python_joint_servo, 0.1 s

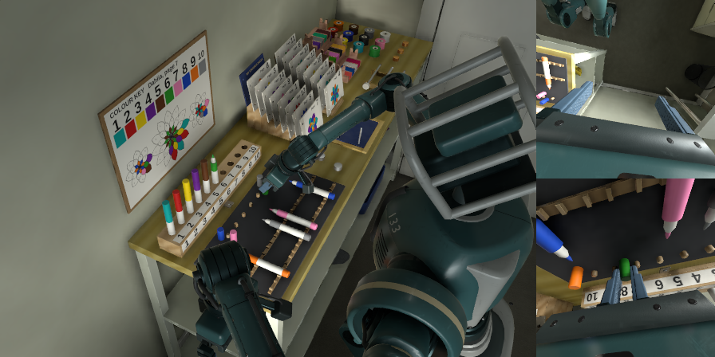R joints 82 50 -100 111 -131 65 -107, 520 -204 31, 51 0 -86, 0 100 0, 17. L joints 8 111 14 127 120 -95 39, 295 343 259, 0 0 -100, 0 100 0, 110. Torso joints 346. Base. Camera 61 661 1022, 33 -63 -70, -88 -47 0
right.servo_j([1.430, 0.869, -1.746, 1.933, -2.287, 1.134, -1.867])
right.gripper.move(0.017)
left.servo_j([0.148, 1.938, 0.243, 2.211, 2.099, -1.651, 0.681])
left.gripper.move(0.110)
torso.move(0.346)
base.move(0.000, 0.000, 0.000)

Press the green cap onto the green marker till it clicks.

right.servo_j([1.439, 0.871, -1.741, 1.936, -2.271, 1.141, -1.874])
right.gripper.move(0.000)
